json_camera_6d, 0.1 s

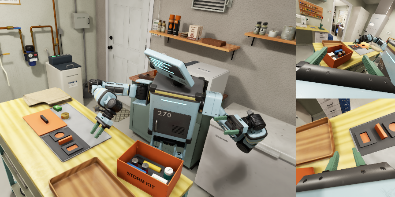R -318 212 1217, -56 82 -10, -65 -37 66, 42. L 388 143 1089, -99 6 -14, -15 -50 85, 110. Base. Camera 1890, 9 -89 -45
{"right": {"position": [-0.318, 0.212, 1.217], "rotation": [-0.508, -0.435, -0.744, -0.653, -0.369, 0.662], "gripper": 0.042}, "left": {"position": [0.388, 0.143, 1.089], "rotation": [0.019, -0.866, -0.499, -0.154, -0.496, 0.855], "gripper": 0.110}, "base": [0.000, 0.000, 0.000]}

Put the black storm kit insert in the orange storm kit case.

{"right": {"position": [-0.367, 0.202, 1.239], "rotation": [-0.489, -0.413, -0.768, -0.670, -0.385, 0.634], "gripper": 0.042}, "left": {"position": [0.388, 0.143, 1.089], "rotation": [0.018, -0.866, -0.499, -0.154, -0.496, 0.855], "gripper": 0.110}, "base": [0.000, 0.000, 0.000]}
